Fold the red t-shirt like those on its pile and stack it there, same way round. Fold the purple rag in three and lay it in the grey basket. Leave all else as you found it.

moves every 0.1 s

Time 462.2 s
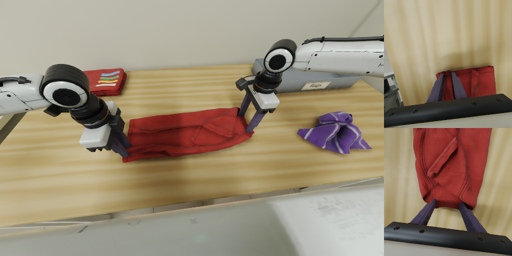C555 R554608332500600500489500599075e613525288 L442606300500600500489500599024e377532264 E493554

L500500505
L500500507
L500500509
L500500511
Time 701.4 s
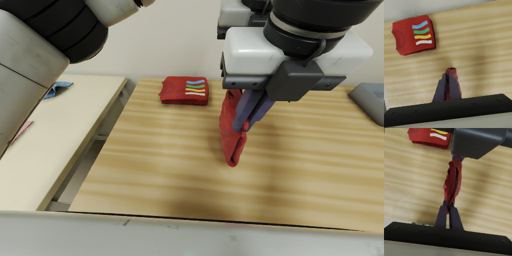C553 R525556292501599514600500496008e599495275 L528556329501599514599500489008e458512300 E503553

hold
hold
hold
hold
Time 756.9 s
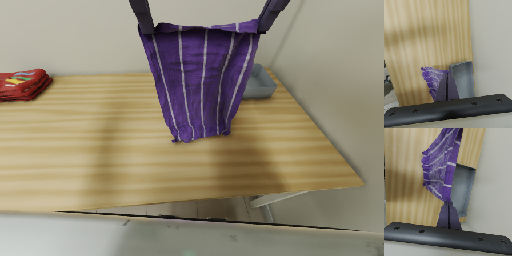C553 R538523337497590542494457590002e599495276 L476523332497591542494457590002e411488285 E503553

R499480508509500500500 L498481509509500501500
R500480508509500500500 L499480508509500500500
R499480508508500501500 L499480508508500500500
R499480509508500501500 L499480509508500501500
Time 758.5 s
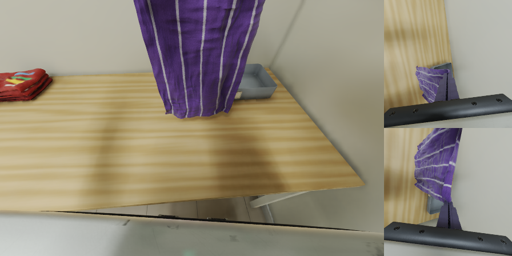C553 R537504344495577564495436577002e598491273 L475505340496577564495436576002e411483280 E503553

hold
R499500512501500500500 L499500511
R499501523e492500506 L497500523501500500500
R498502526501500500500e491500506 L497502527
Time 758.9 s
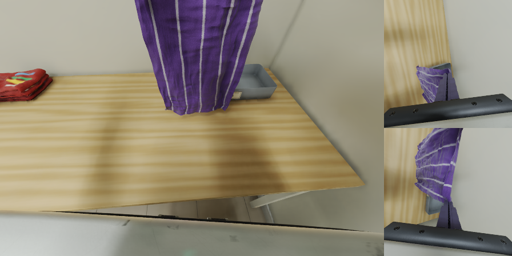C553 R537505349495577564495436577002e596491274 L475504345496576564495435576002e412484281 E503553

R498501523502500500500e492501506 L497502523502500501500
R499501519 L498501518
R499502516502500500500 L499502516502500500500
R499503513502500500500 L499503513
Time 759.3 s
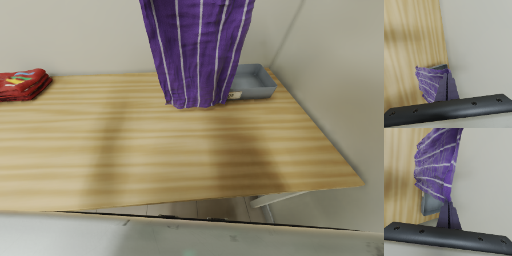C553 R536505357495576565495435576002e593492277 L474505353495575566495434575002e414485284 E503553

R500503509502500500500 L499503510
R500505505 L499505505
R500508503500500500500 L499508503
R500510502499500500500 L499510502
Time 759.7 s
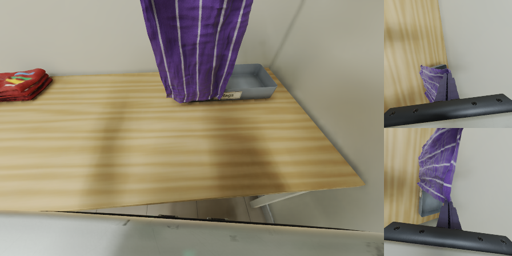C553 R536508361495575566495433574002e593493278 L474508356495575566495434575002e413487285 E503553

R500511501498500500500 L500511501499500500500
R501511497498500500500 L500511497498500500500
R501512494497500500500 L500512493497500500500
R501512490497500500500 L501512490496500500500e497500499
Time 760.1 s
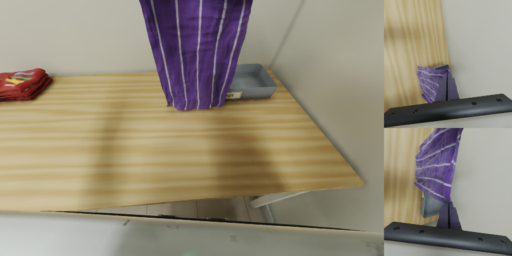C553 R536513360495577564494436577002e594495279 L474513355496577564495436576002e412489286 E503553

R501513488496500500500 L501513488496499500500
R501513486495500499500 L501513486496499499500
R501514484495500499500 L501514485495500499500
R501515483494500500500 L501515483494500500500
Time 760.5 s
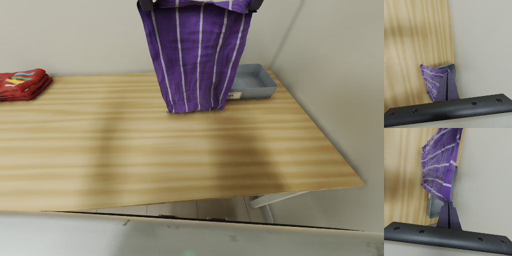C553 R536519354496581559494441581002e597497278 L474519349496581559494441580002e410490285 E503553

R502515482494500500500 L501515482494500500500
R502516481494500499500 L501516481494500500500
R501516480494500499500e506501496 L501516480494500500500
R501516480494500500500e506501496 L502516480494500500500
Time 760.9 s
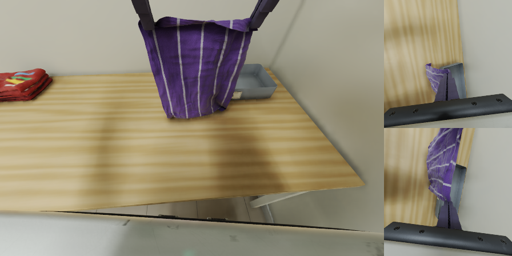C553 R537526346496586552494448585002e600498277 L475526341496585552494448585002e409491286 E503553

R502517480494500500500e506503498 L502517480494500499500
R502519480493500499500e505504499 L501518480493500499500
R502519480492500499500 L501519480492500499500
R502519479492500500500 L501519480492500500500
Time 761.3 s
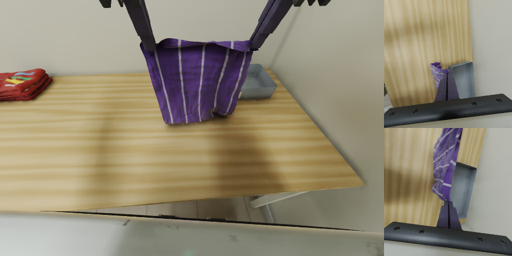C553 R538534337497590543493457590002e602500276 L475534332497590543494457590002e407493286 E503553

R502519479492500500500 L502520479492500500500e497503501
R502520479492500499500 L502521478492500500500
R501521478492500499500 L501521478492500499500
R501522478492500499500 L501521479492500499500
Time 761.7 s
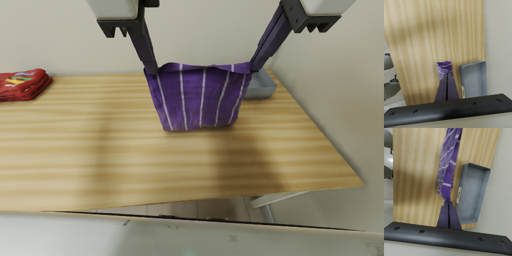C553 R538543327498595532493467594002e605503276 L476543323498595532494468594002e405496287 E503553

R502521478492500499500 L502521479492500500500
R502521478492500500500 L502521478492500500500
R502521478492500500500 L502521477492500499500
R502522477491500499500 L501522477492500499500
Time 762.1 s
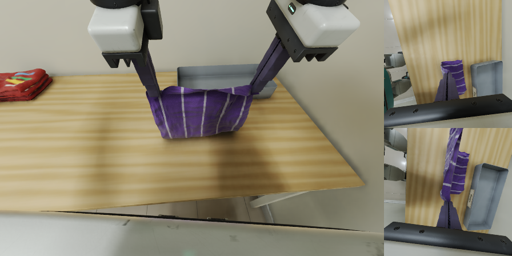C553 R539552318498598522493478597002e607507276 L477552313499598521493479597002e404499289 E503553

R502522476491500499500e504505499 L501522477492500499500e498506502
R502522476492500499500 L502522477492500500500
R502522477492500499500 L502521476491500500500
R501521478491500500500 L502522478491500499500
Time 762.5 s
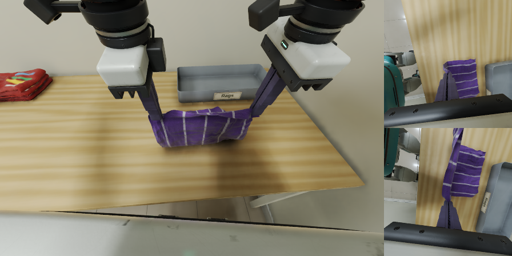C553 R540562307500600509493491599002e609510276 L477562303499600509493491599002e404503291 E503553

R501521479491500500500 L501521480492500499500
R501520480493500499500 L501520480493500499500
R502519481493500499500 L501519481493500500500
R502519483493500500500 L501519483493500500500
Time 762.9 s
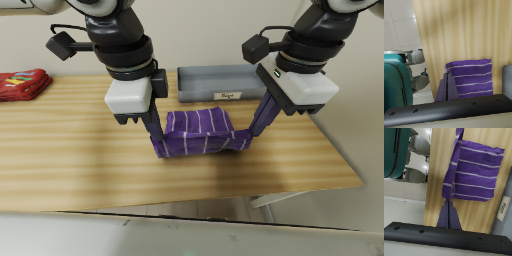C553 R540571298500600498493502600002e611514276 L478571294500600498493502600002e403508293 E503553

R501519484494500500500 L502519483493500499500
R501518484494500499500e502506500 L501518484494500499500e499508503
R501518484493500499500e501506500 L501518484494500500500e500508504
R501517485493500500500 L501517485493500500500e501510504
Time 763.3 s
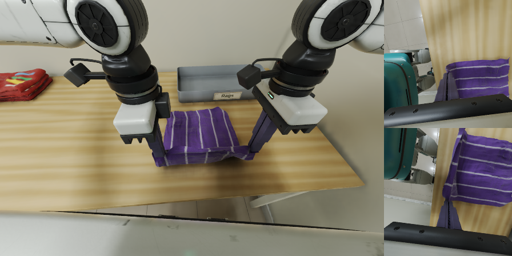C553 R541579291501599488493512599002e612517277 L478579287501599489493511599002e403512294 E503553

R501516487494500500500 L501516487494500500500
R501509492 L500510492497500499500
R500503497499500500500
R500500500
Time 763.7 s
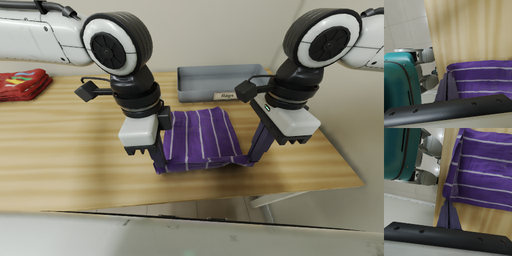C553 R541584287501599483493517598002e612520277 L479584283501599483493517598002e403515295 E503553

hold
hold
hold
L500500501499500500500
hold
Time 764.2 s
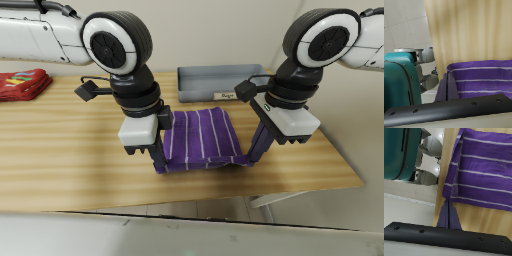C553 R541584287501598483493517598002e612520277 L479584283502598483493517598002e402515295 E503553

L500500501
hold
hold
hold
R500501506498500500500 L499500506499500500500
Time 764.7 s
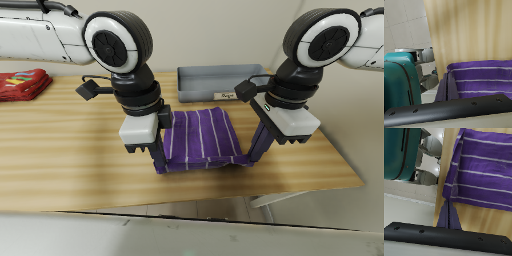C553 R541584287501599483493517598002e612520277 L479584283502598482493518598002e402515295 E503553

R500501512497500499500 L498501512497500500500
R500502515496500499500 L497502515496500500500
R500502516497500500500 L497503516497500500500
R500503518497500500500 L498503517497500500500
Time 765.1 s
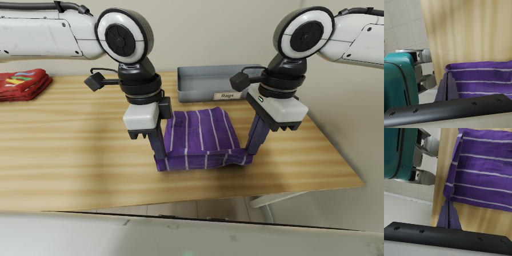C553 R541584294501597477493523597002e609521280 L478585289502597478493522597002e402518295 E503553

R499505519496500499500 L498505519496500500500
R499507520495500499500 L498507520495500500500
R498507520496500500500 L498508520495500500500
R499509519497500500500 L498509519496500500500
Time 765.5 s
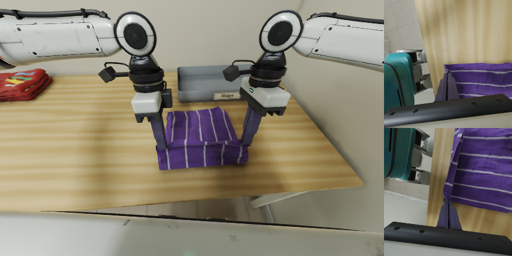C553 R540587302502596471493529595002e604524284 L477587298502596471493530595002e404522297 E503553

R499511518497500499500 L498511518497500500500e504505503
R499513517497500499500 L499513517498500500500
R499514516497500500500e488504508 L499514516498500500500
R500515514498500500500 L499514514497500500500
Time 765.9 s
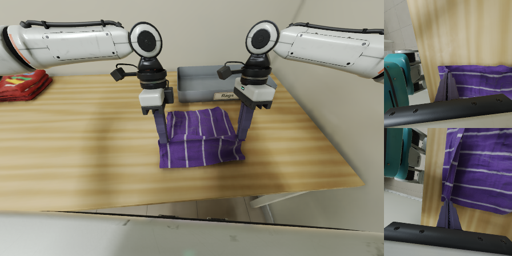C553 R540592310502594465493535594002e599527288 L477592306502594466493534594002e406525299 E503553

R499515513498500500500 L498515513
R499516511 L499516510498500500500
R500516509499500499500 L499517508498500500500
R500517506 L499517506
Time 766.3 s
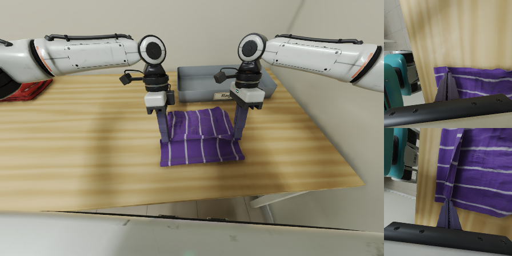C553 R540599315502593463494537593002e595530291 L476599310503593462494538592002e408530301 E503553

R500517504 L500517505
R500515503500500500500 L500515504
R500512503500500500510 L499512503501500500510
R500507503502500500508 L499506503503500500509
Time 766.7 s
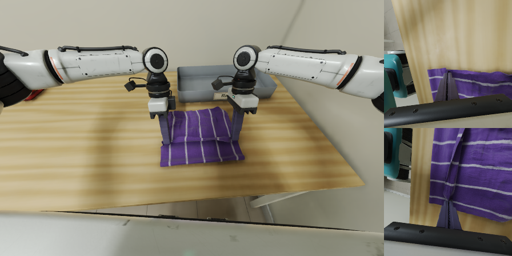C553 R539606316503593463494538592002e593534292 L476606312503593463494537593002e409533301 E503553

R500502503505500501518 L500502502504500500519
R500499503506500501500 L500499502505500501500e498493499
R499499503506500501500 L500500503506500501500
R499500504507500500500 L500501505507500500500
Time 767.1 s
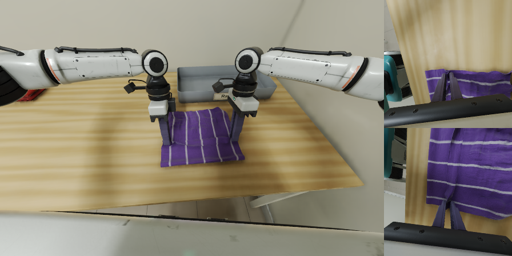C553 R539607318502595470493530595020e596533291 L476607313502595470493530595020e408532301 E503553

R499501505508500500500 L499501506508500501500
R500501506508500501500 L499501506509500501500
R500502507508500501500 L500501507508500500500
R499502508508500501500 L500501508508500500500
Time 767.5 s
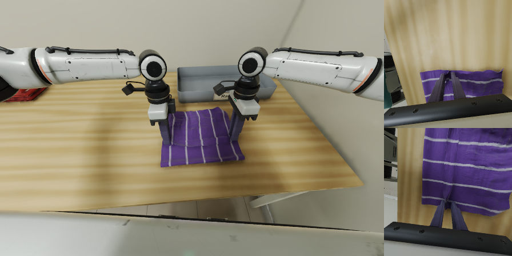C553 R539608320501598482493518598020e599532289 L476608316501598482493518598021e406530300 E503553

R499501508508500501500 L499501508508500501500
R499501509507500501500 L499501508507500501500
R499501509505500500500 L500501509505500500500
R500501510504500500500 L499501510504500500500
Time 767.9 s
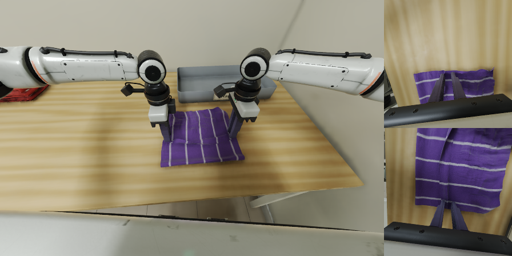C553 R539608324500600492493508599020e601532288 L476608320500600492493508599021e406529299 E503553

R499500511505500500500 L499501510504500500500e502494500
R499500511505500500500e500496500 L499501511505500500500e502496500
R499499510504500501500e499495500 L499499511505500500500e501498500
R499496510 L499496510
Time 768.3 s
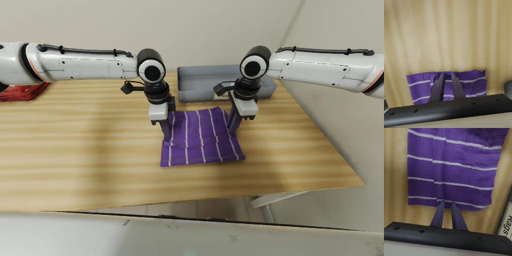C553 R539607329500600499493501600020e600530288 L475608324500600499493501600021e406527299 E503553

R500493509501500500503 L500492509501500500503
R499489510 L500489511
R499487512500500500506 L499487512500500500506
R499486514 L500485514
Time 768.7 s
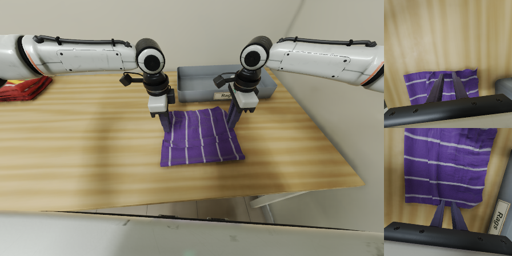C553 R538603333500600500493500600020e598529289 L475603329500600500493500600027e407525299 E503553

R498484515500500500509 L500483515
R497482517 L500482517
R498480519500500500503 L500481519500500500506
R497479521 L501479521
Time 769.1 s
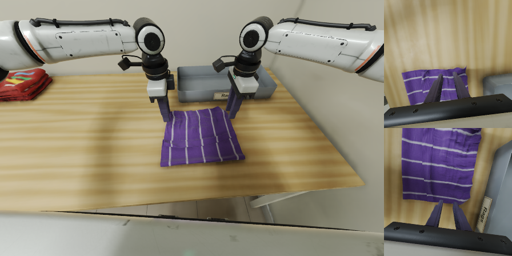C553 R537595341500600499493501600032e594526291 L475595337500600500493500600033e409523300 E503553

R497479520 L501479520
R499487513 L500487513
hold
R500500500
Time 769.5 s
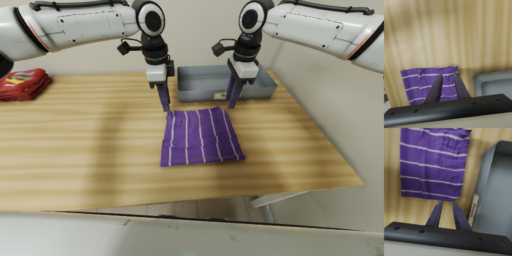C553 R537589347500600499493501600032e589524293 L475589342500600499493501600033e413521301 E503553

L500500500
R499501497501500500497 L501501497500500500496
R496506482e510497495 L507506480501500501500e496496498
R492512466501500500500 L513512463502500501493e493497497
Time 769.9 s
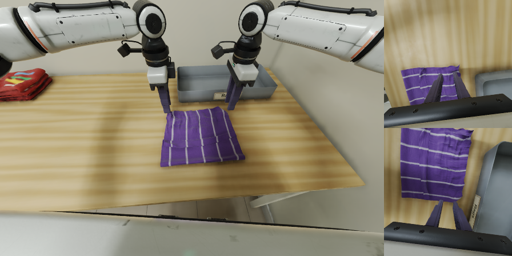C553 R536590345500600500493500600032e591523292 L476590341500600500493500600033e412520300 E503553

R491513459502500500500 L514513457502500500500e493499497
R491513461 L513514459501500500496
R492513465501500500493 L512513462501500500500
R492513468501500500490 L512513465501500500497
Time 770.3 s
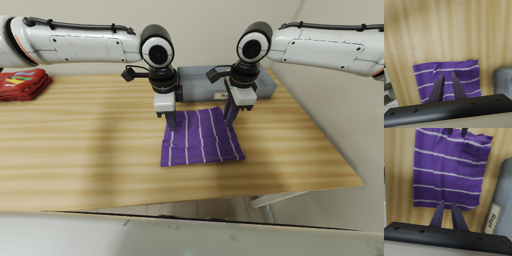C553 R532596327500600504493496600022e598524288 L482596321499600504493496600023e410520300 E503553

R493512471501500501500 L510512470
R495512476501500501497 L508512475501500500496
R496511481501500500500 L507511479
R495510485501500500497 L506510483501500500500
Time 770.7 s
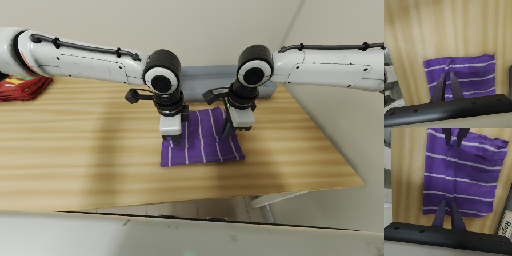C553 R529601316499600506493494600016e600527287 L486601309499600506493494600016e412522301 E503553

R497510489501500500500 L504510489502500500500
R499510493501500500500 L503510493e505501502
R499509497 L501509497e503500501
R499508500 L500509499500500500497
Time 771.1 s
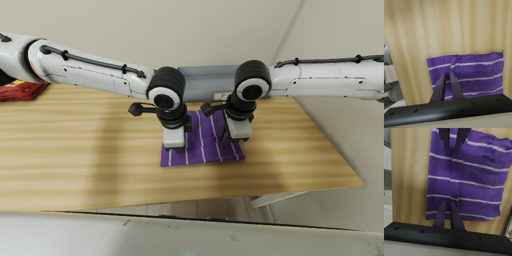C553 R528606312499600508493492599013e600529288 L487606306499600508493492599016e414523302 E503553

R500508501 L500508500
R500507500500500500509 L500507501500500500510
R500504502499500500500 L500504503499500500507
R500501504498500500519 L500501505498500499520
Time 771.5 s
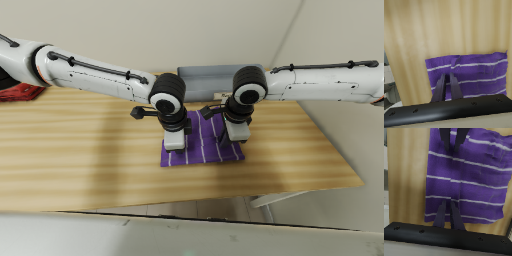C553 R528609313500600507493493599013e600530288 L487609306499600507493493599013e415524302 E503553

R500501506498500500500 L499501506498500499500
R499501506498500500528e496497502 L499501506498500500522
R499501505 L499500506
R500501505499500500510 L500500506499500500529
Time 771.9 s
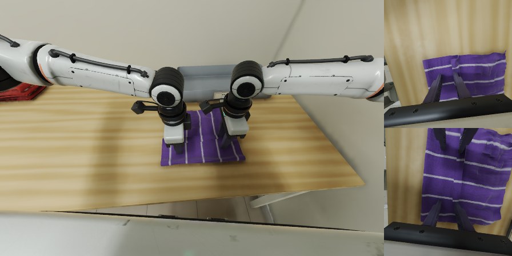C553 R528608315499600504493496600041e599529289 L487608309500600505493495600043e414525302 E503553

R500501506 L500501505499500500500
R500501506499500500510 L500501505499500500510
R500501506 L500500506
R500501505500500500509 L499500506500500500509
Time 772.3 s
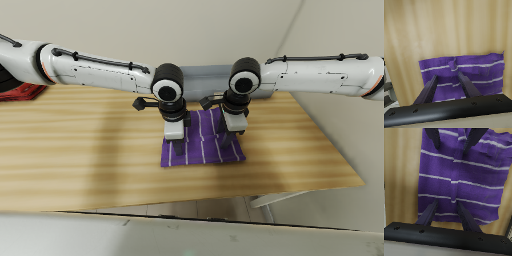C553 R528608318499600503493497600061e598529289 L487608311500600503493497600063e414525302 E503553

R500501506 L499501506
R499501506500500500509 L500501506500500500510
R499501506 L500500506
R500501506500500500510 L500501506500500500510
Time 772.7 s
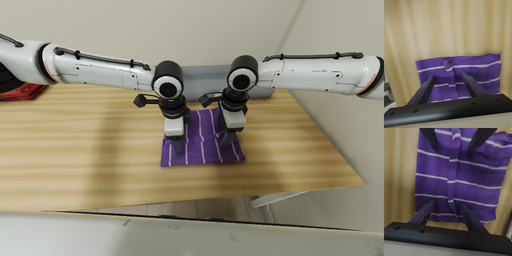C553 R528608320499600502493498600079e597530290 L487608313500600502493498600082e414526302 E503553

R500501506 L499501506
R500501506500500500509 L499500506500500500510
R500501507 L499500506
R499501506501500500510 L500501506500500500510
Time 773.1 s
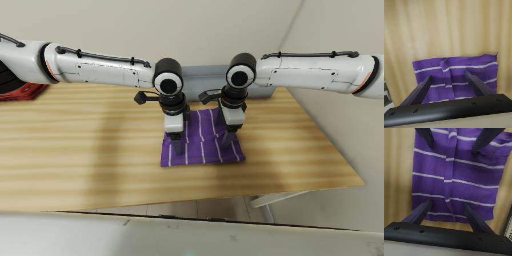C553 R528608322500600501493499600098e596530291 L487608316500600502493498600102e414526302 E503553

R499500506 L500501506
R499500505501500500497 L500500505
R500499504 L500499504
R500497502 L500496502
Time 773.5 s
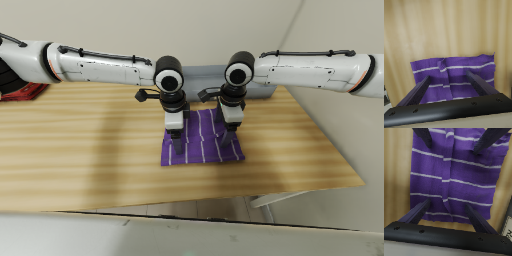C553 R527608324500600502493498600107e595530291 L487608318500600502493498600112e414527302 E503553

R500490501 L500490500
R500483502 L500483501
R500479510 L499479510e502488499
R499480517 L498479517e502488499
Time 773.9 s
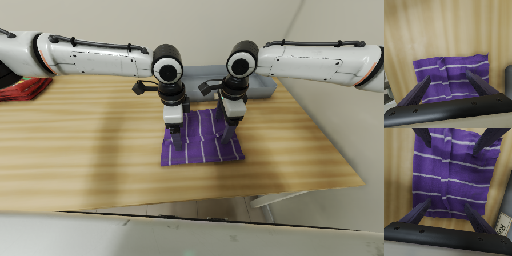C553 R527602326500600502493498600106e594527291 L486602320500600502493498600112e414523302 E503553

R498487513 L499488512
R499496504500500500503
R500500500 L500500500
R500501500500500500500
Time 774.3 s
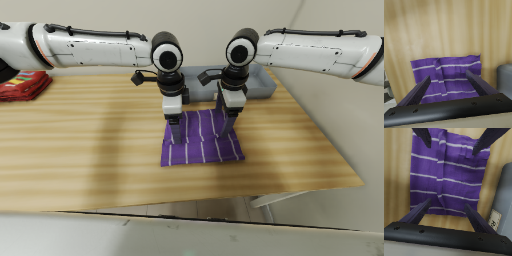C553 R527599329499600502493498600106e593526291 L486599323500600502493498600112e414522302 E503553

hold
hold
hold
hold
R491503489500500500476 L496503491500500500475
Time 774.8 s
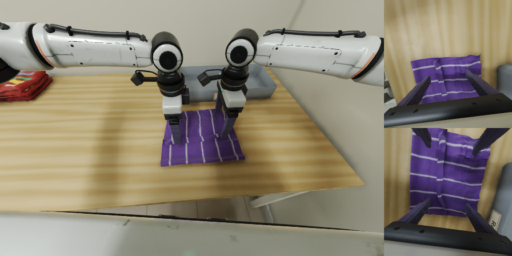C553 R527599329500600502494498600109e593526291 L486599323500600502493498600112e414522302 E503553

R481506478501500500460 L491507483501500500460
R479507476501500500460 L489508481501500500460
R482508479500500500460 L491508483500500500460
R484508482500500500460e490498504 L493508486500500500460
